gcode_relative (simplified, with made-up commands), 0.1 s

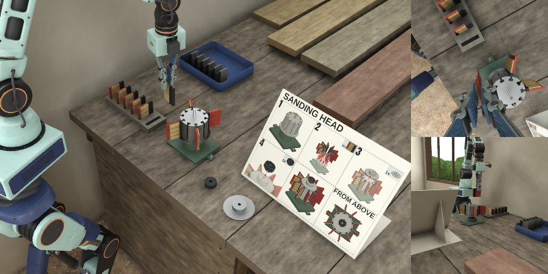R 399 -257 238, 0 2 -100, 89 -46 -1, 8. Base. Camera -578 -928 1105, 65 35 -68, 50 -87 3

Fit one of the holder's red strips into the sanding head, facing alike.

G91 G1 X-1.3 Y-3.7 Z0.3 A0.0 B-0.2 C10.4 S0.0
